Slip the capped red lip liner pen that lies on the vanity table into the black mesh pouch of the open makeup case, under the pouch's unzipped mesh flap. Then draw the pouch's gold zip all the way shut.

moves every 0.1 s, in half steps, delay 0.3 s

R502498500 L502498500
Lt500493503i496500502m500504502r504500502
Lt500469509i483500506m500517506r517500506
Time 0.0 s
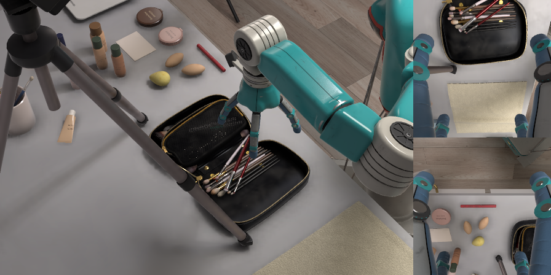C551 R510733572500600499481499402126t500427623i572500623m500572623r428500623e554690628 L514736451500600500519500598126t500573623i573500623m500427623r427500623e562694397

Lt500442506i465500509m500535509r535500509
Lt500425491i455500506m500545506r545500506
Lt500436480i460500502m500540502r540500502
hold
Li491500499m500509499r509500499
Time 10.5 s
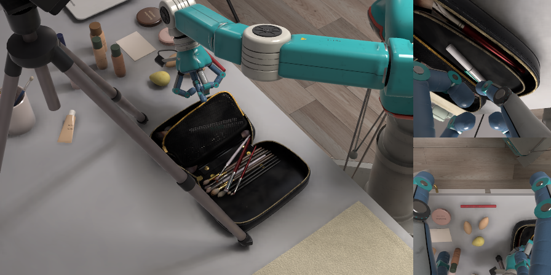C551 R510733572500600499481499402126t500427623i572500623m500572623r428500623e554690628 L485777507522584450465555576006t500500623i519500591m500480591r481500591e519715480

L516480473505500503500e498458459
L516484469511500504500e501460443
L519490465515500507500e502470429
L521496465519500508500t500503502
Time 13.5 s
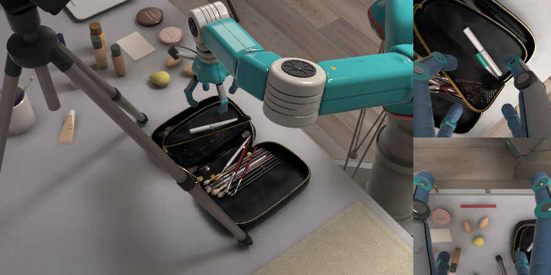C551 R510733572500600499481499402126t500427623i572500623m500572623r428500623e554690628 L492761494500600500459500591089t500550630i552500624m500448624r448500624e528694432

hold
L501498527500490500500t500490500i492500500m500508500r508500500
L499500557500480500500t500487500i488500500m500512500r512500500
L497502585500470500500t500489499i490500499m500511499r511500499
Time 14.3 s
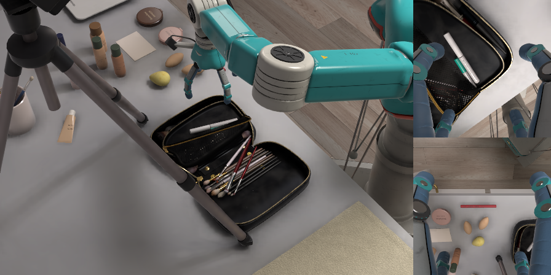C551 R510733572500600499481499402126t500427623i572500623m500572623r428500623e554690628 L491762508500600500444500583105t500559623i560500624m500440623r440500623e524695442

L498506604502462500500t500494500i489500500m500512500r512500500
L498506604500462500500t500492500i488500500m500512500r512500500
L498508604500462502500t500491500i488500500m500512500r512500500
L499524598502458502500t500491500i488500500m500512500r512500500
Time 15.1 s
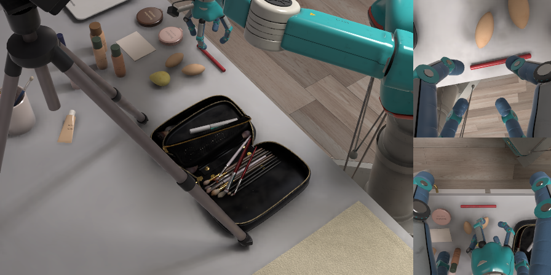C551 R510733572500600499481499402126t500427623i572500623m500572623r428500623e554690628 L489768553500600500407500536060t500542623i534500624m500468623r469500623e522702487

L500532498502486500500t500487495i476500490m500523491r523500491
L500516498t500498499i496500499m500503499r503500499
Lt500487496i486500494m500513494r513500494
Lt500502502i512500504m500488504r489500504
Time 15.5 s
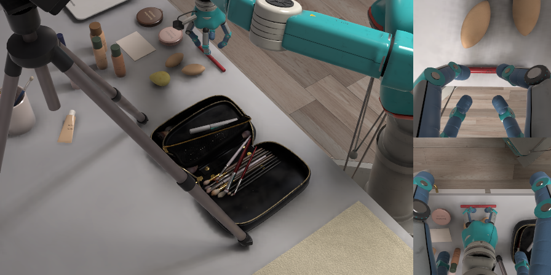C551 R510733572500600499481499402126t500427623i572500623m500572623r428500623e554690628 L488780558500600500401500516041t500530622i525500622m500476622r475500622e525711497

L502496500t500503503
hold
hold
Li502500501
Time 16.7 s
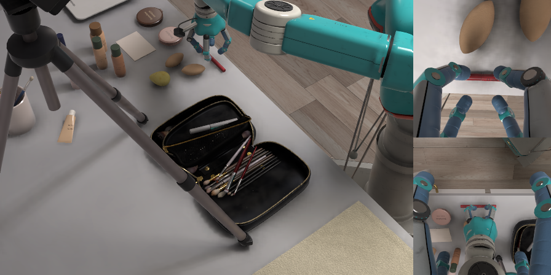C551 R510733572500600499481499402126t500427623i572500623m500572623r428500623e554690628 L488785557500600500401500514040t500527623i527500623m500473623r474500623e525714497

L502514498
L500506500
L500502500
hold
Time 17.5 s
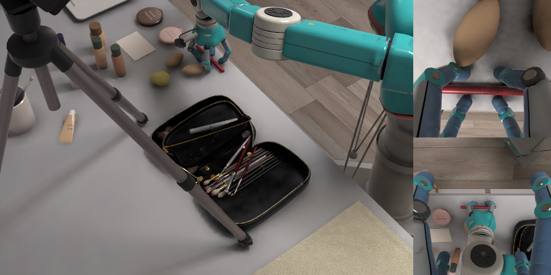C551 R510733572500600499481499402126t500427623i572500623m500572623r428500623e554690628 L488793557500600500401500515040t500526623i527500623m500473623r474500623e525719498

Lt500494500i495500500m500506500r506500500
Lt500494500i495500500m500506500r506500500
Lt500494500i495500500m500506500r506500500
Lt500494500i494500500m500506500r506500500
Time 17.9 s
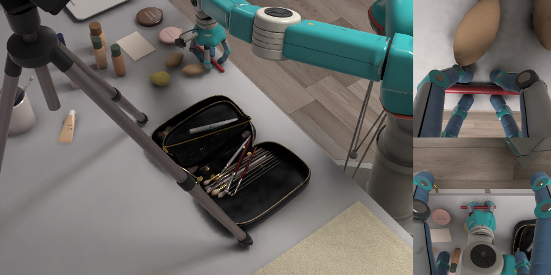C551 R510733572500600499481499402126t500427623i572500623m500572623r428500623e554690628 L488793557500600500401500515030t500520623i522500623m500477624r478500623e525719498

Lt500494500i494500500m500506500r506500500
Lt500499500i494500500m500506500r501500500
Lt500500499i494500499m500502499r500500499
Lt500495498i496500498m500505498r506500498
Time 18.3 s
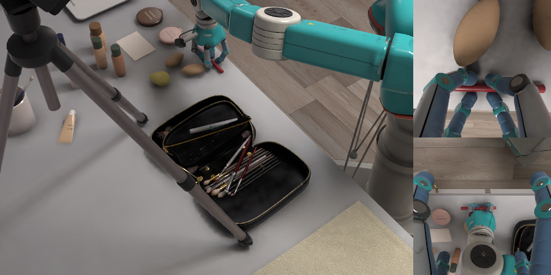C551 R510733572500600499481499402126t500427623i572500623m500572623r428500623e554690628 L488792557500600500401500515017t500513624i516500624m500483624r484500624e525719498

Lt500491496i492500495m500509495r512500495
Lt500488495i488500493m500514493r516500492
Lt500489494i487500493m500515492r516500492
Lt500490495i488500494
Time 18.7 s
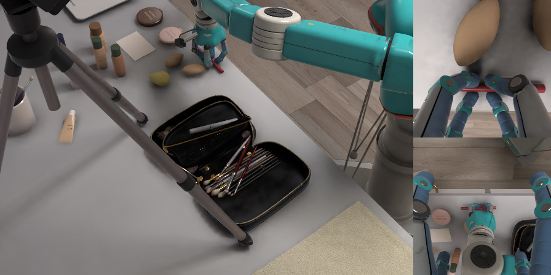C551 R510733572500600499481499402126t500427623i572500623m500572623r428500623e554690628 L488792557500600500401500515014t500512624i513500624m500485624r484500624e525719498

Li489500494m500513493
hold
hold
L502484498
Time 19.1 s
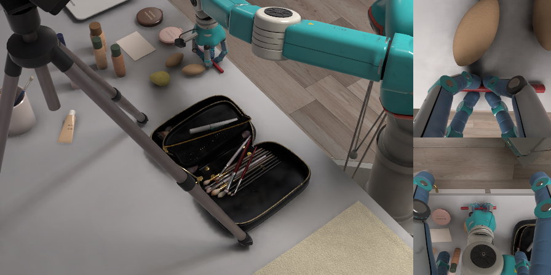C551 R510733572500600499481499402126t500427623i572500623m500572623r428500623e554690628 L488792557500600500401500515011t500511623i511500622m500487623r486500623e525719498

L502464498
L502442500
L503428496500498500500
L503430484500490500500
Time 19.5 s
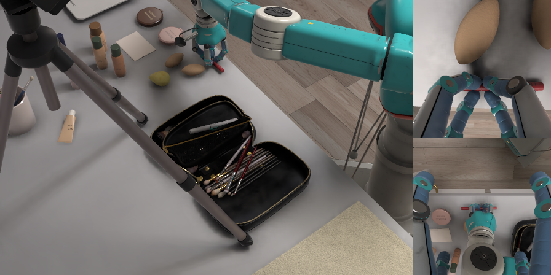C551 R510733572500600499481499402126t500427623i572500623m500572623r428500623e554690628 L488791557500600500401500515009t500510623i511500622m500487623r487500623e525719497

L500440467500480500500e489446465
L501460455500468500500e487456453
L500480449500458500500
L499492445500454500500i490501495m499512494
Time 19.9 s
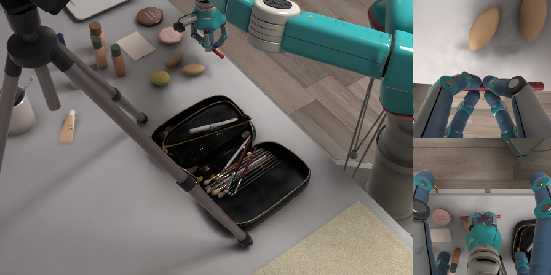C551 R510733572500600499481499402126t500427623i572500623m500572623r428500623e554690628 L489777555500600500400500510009t500510623i511500622m500487623r487500623e524710494

L500494441500454500500
L500494441500454500500
L500496439498452500500i490501495m499512494r514501493
L500496441500454500500i490501495m499512494r514501493
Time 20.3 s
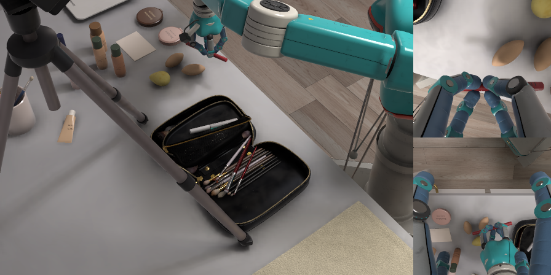C551 R510733572500600499481499402126t500427623i572500623m500572623r428500623e554690628 L488773543500600500402500478009t500510623i511500622m500487623r487500623e521702482

L500496441500454500500i490501495m499512494r514501493
L500496439500454500500i490501495m499512494r514501493
L500496439500454500500i490501495m498512494r514501493
L498494440500454500500i490501495m498512494r514501493
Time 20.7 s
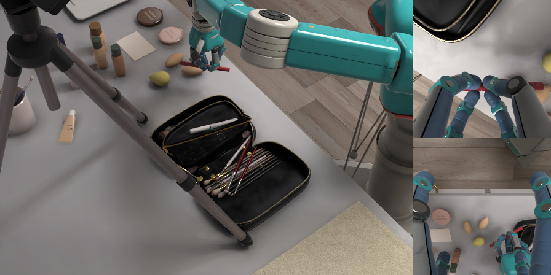C551 R510733572500600499481499402126t500427623i572500623m500572623r428500623e554690628 L488773530499600500416499446009t500510623i511500622m500487623r487500623e520698470

L498494440500454500500t500490495i490501495m498512494r514501493
L500496441498454498500i490501495m498512494r514501493
L499496443500454500500i490501495m498512494r514501493
L500500449500454500500i490501495m498512494r514501493
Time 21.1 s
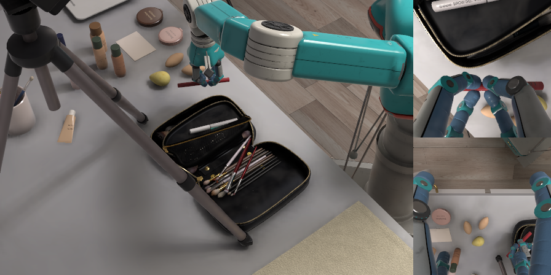C551 R510733572500600499481499402126t500427623i572500623m500572623r428500623e554690628 L487772516499600500441500420009t500510623i511500622m500487623r487500623e521694458

L501508455500458500500i490501495m498512494r514501492
L501526465500474500500i490501495m498512494r514501492
L500540478500490500500i490501494m498512494r514501492
L500538488i490501494m498512494r514501492
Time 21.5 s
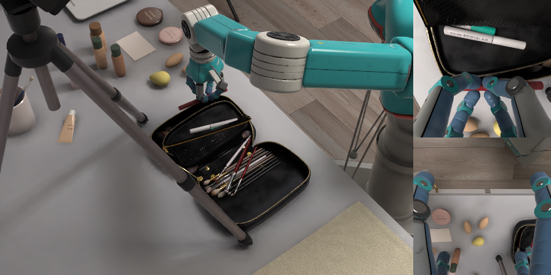C551 R510733572500600499481499402126t500427623i572500623m500572623r428500623e554690628 L487773504500600500472500404009t500510623i511500623m500487623r487500623e523692448

L501528496i490501495m498512494r514501492
L502514500i490501495m498512494r514501492
Li490501495m498512494r514501492
Li490501495m498512494r514501492
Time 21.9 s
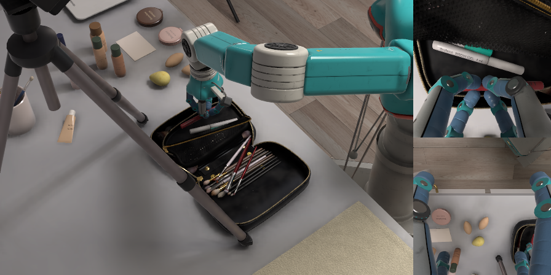C551 R510733572500600499481499402126t500427623i572500623m500572623r428500623e554690628 L487781500500600500480500402009t500510623i511500622m500487623r487500623e523695445

Li490501495m498512494r514501492
Li490501495m498512494r514501492
L502500500i490501495m498512494r514501492
L502506500i490501495m498512494r514501492
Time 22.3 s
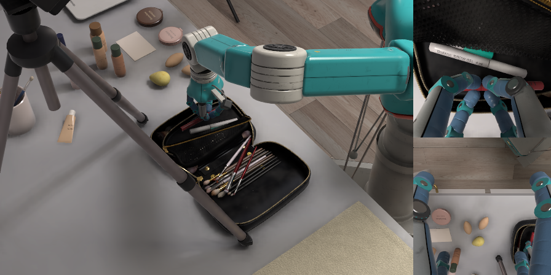C551 R510733572500600499481499402126t500427623i572500623m500572623r428500623e554690628 L487782500500600500480500402009t500510623i511500623m500487623r487500623e522696446

L504508501i490501495m498512494r514501492
L504508501i490501495m498512494r514501492
L504508501i490501495m498512494r514501492
L504508501i490501495m498512494r514501492
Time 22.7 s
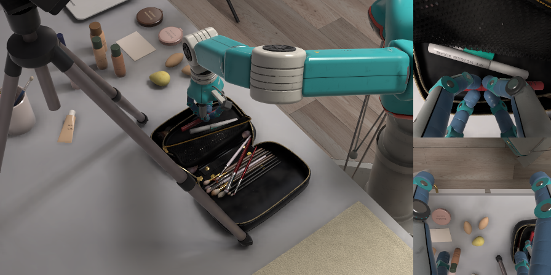C551 R510733572500600499481499402126t500427623i572500623m500572623r428500623e554690628 L487784500500600500480500402009t500510623i511500623m500487623r487500623e522697446

L504508501i490501495m498512494r514501492
L504508501500498500500i490501495m498512494r514501492
Li490501495m498512494r514501492
L502496498500500500500i490501495m498512494r514501492
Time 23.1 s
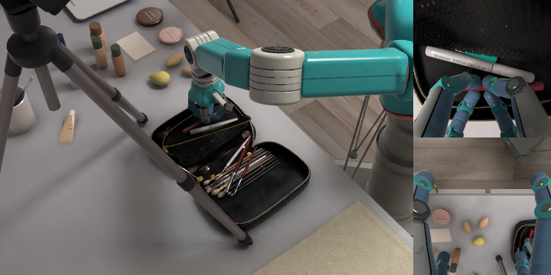C551 R510733572500600499481499402126t500427623i572500623m500572623r428500623e554690628 L487786500500600500480500402009t500510623i511500623m500487623r487500623e522698446

Lt499491495i491501495m498512494r514501492
Lt499491495i491501495m498512494r514501492
Lt499491495i491501495m498512494r514501492
Lt499491495i491501495m498512494r514501492
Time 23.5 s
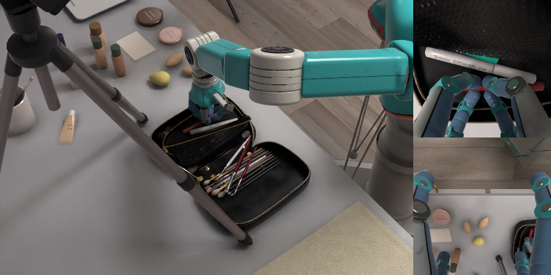C551 R510733572500600499481499402126t500427623i572500623m500572623r428500623e554690628 L488786500500600500480500402009t500510623i511500623m500488623r487500623e522698446

L500498500t499491495i491501495m498512494r514501492
Lt500494497i494501497m498508496r510501495
Lt500499499i498500499m500502499r502500499
Lt500501500i501500500m500499500r499500500
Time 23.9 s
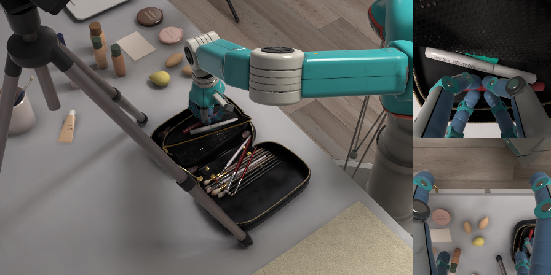C551 R510733572500600499481499402126t500427623i572500623m500572623r428500623e554690628 L488786500500600500480500402009t500510623i511500623m500487623r487500623e522698446

Lt500502500i503500500m500498500r498500500
Lt500503500i504500500m500497500r497500500
Lt500506500i506500500m500495500r495500500
Lt500506500m500495500r495500500
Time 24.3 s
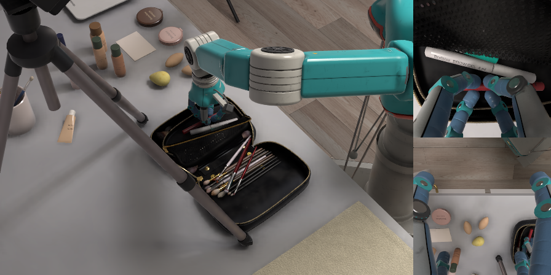C551 R510733572500600499481499402126t500427623i572500623m500572623r428500623e554690628 L488786500500600500480500402013t500512623i512500623m500486623r486500624e522698446

Lm500498500r497500500
Lt500501500r500500499
Lm500501500r501500500
L502494500
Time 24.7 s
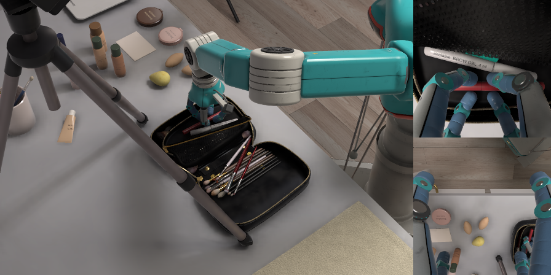C551 R510733572500600499481499402126t500427623i572500623m500572623r428500623e554690628 L487786500500600500480500402023t500518623i517500623m500481623r481500623e522698446

L502482500
L502468498
L507452493500498500500
L513440486500494500500
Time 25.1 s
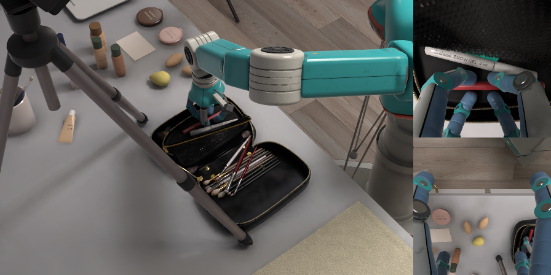C551 R510733572500600499481499402126t500427623i572500623m500572623r428500623e554690628 L488786500500600500480500402022t500518623i518500623m500482623r482500623e522698446

L522432474500488500500
L531432459500482500500
L540446445500480500500
L546464434500480500500
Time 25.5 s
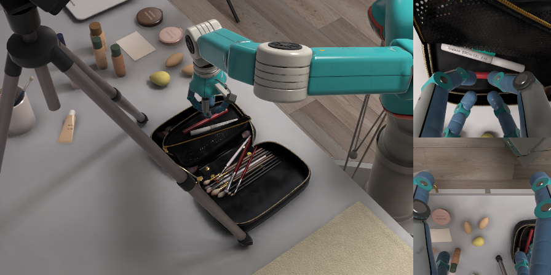C551 R510733572500600499481499402126t500427623i572500623m500572623r428500623e554690628 L489775498500600500484500401022t500518623i518500623m500482623r482500623e524693443

L549482428500482500500
L551500431500480498500
L545522438500478498500
L536538452498480500500
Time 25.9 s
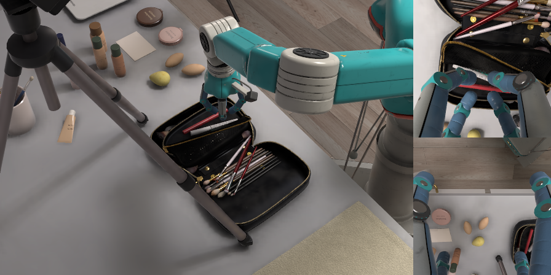C551 R510733572500600499481499402126t500427623i572500623m500572623r428500623e554690628 L498765486499600500499500400022t500518623i518500623m500482623r482500623e532685430

L519548475498484500500
L503542496500488500500e488510508
L489516516500488500500
L482492531500488500500
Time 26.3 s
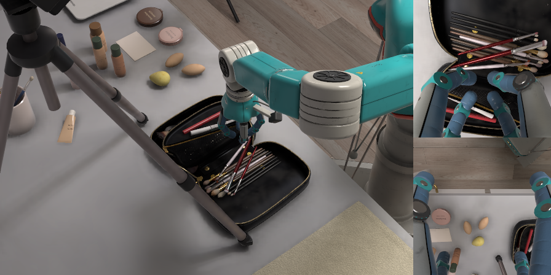C551 R510733572500600499481499402126t500427623i572500623m500572623r428500623e554690628 L507773474500600500515500401022t500518623i518500623m500482623r482500623e540687417

L478482538500488500500
L475482542500488500500
L473484542500488500500e477482553
L473486542500488500500e483462564
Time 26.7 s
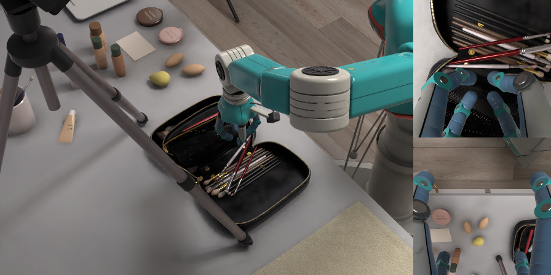C551 R510733572500600499481499402126t500427623i572500623m500572623r428500623e554690628 L504775478500600500523500403022t500518623i518500623m500483623r482500623e537687421

L471486541500486500500e484464568
L469488541500486500500e487472565
L469490541502486500500e487480563
L467490534502488500500e488492551
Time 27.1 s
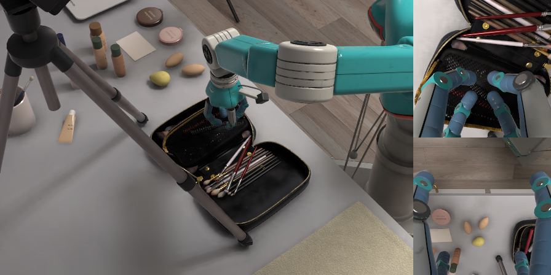C551 R510733572500600499481499402126t500427623i572500623m500572623r428500623e554690628 L497771488500600500534500406022t500518623i518500623m500483623r482500623e531681436

L454492513
L444496487
L434500462
L431502445
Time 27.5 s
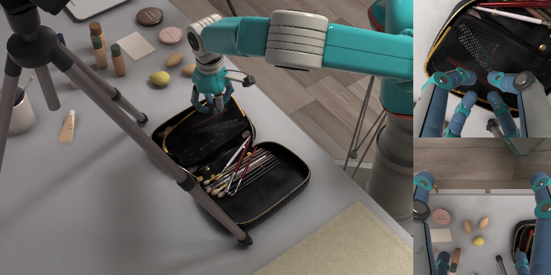C551 R510733572500600499481499402126t500427623i572500623m500572623r428500623e554690628 L490770495500600500541500409022t500518623i518500623m500483623r482500623e529678446

L431502435
L437504436
L451512449
L466518465
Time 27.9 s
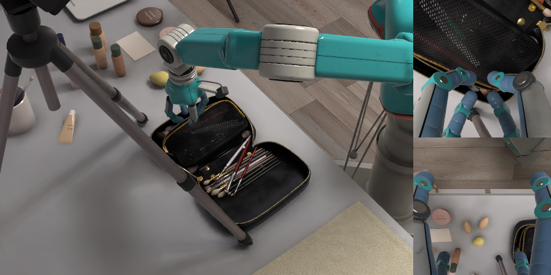C551 R510733572500600499481499402126t500427623i572500623m500572623r428500623e554690628 L475771486501600500541500409022t500518623i518500623m500483623r482500623e526684446

L481522482
L493524493
L500520498
L502512500
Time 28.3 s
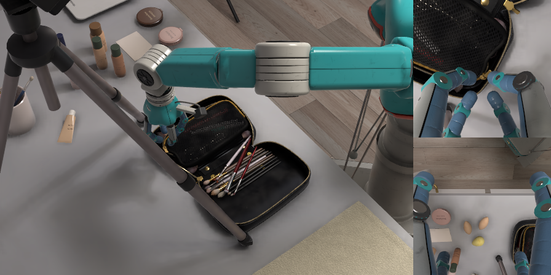C551 R510733572500600499481499402126t500427623i572500623m500572623r428500623e554690628 L465774476501600500541500409022t500518623i518500623m500483623r482500623e524692444

hold
hold
hold
L500498500
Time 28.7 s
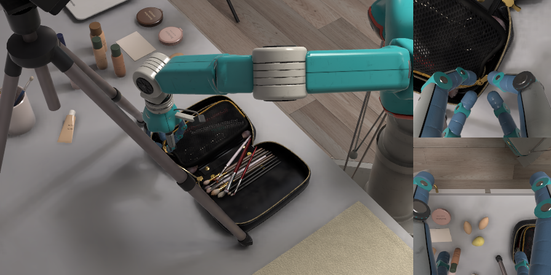C551 R510733572500600499481499402126t500427623i572500623m500572623r428500623e554690628 L464779476500600500541500409022t500518623i518500623m500483623r482500623e523695445

L500502500
L500506500
L500508500
L500508502
L500506502
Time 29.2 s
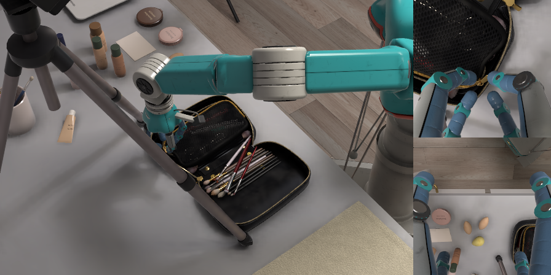C551 R510733572500600499481499402126t500427623i572500623m500572623r428500623e554690628 L464779476500600500541500409022t500518623i518500623m500483623r482500623e523695445

L500504500
L502506498
L502506500
L502506500
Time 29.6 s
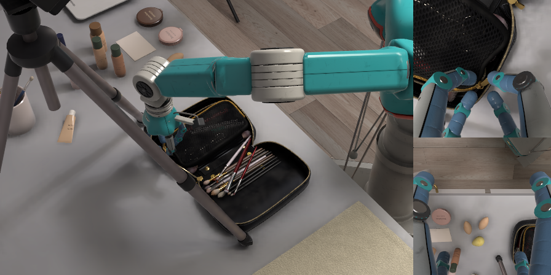C551 R510733572500600499481499402126t500427623i572500623m500572623r428500623e554690628 L464781476500600500541500409022t500518623i518500623m500483623r482500623e522697446

L502508500
L500496500i502500502
L500494498
hold
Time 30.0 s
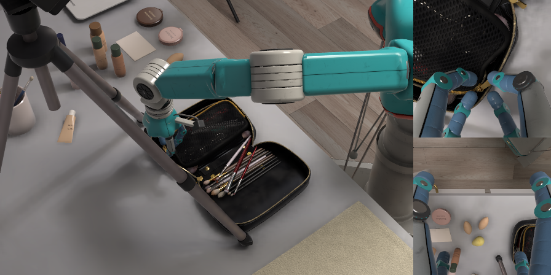C551 R510733572500600499481499402126t500427623i572500623m500572623r428500623e554690628 L464783476500600500541500409022t500518623i516500622m500483623r482500623e522698446

Li503500502
hold
hold
L504502499t500496500i498500501m500503500r504500500
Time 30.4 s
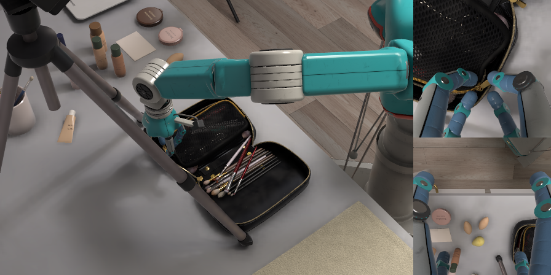C551 R510733572500600499481499402126t500427623i572500623m500572623r428500623e554690628 L463783476500600500541500409022t500518623i516500623m500483623r482500623e522698446

L504504499t500495500i495500500m500505500r506500500
L502504498498500502500t500494500m500505500
Lt500494500i496500501m500506500r506500500
Lt500500499i497500501m500505500r506500500
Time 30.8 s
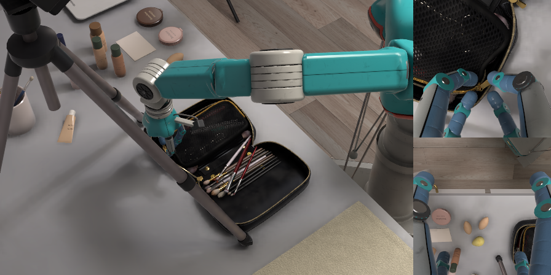C551 R510733572500600499481499402126t500427623i572500623m500572623r428500623e554690628 L464783476500600500541500409021t500517623i515500623m500483623r483500623e522698446

L502502498i496500501m500505500r506500500
Li495500500m500506499r501500499
Li495500500m500506500
Lm500506499
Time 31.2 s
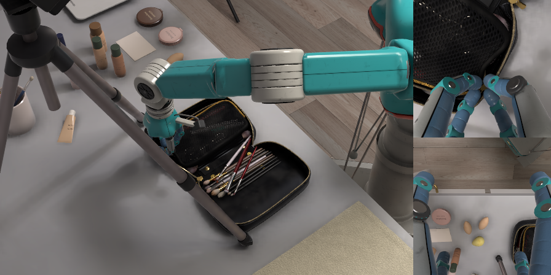C551 R510733572500600499481499402126t500427623i572500623m500572623r428500623e554690628 L464783476500600500541500409010t500512624i509500623m500489624r489500624e522698446

L502504500500512500500t500499500i496500498m500504498r505500498
L500504502500526500500t500495498i491500494m500509494r510500495
L497504505500534498500t500494498i490500494m500510494r511500495
L496502509498536498500t500495498
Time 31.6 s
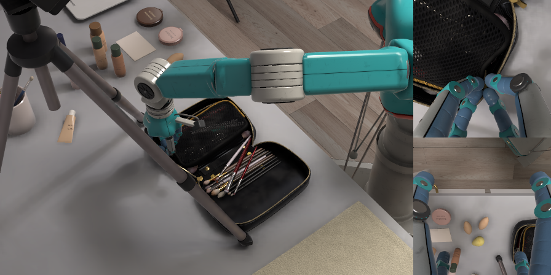C551 R510733572500600499481499402126t500427623i572500623m500572623r428500623e554690628 L464783476499600500541500409009t500514623i506500624m500492625r489500623e522697446

L498502510498538500500t500496498i491500494m500511494r510500495
L500502510500538500500i490500494
L500502512500538500500
L501502515500538500500
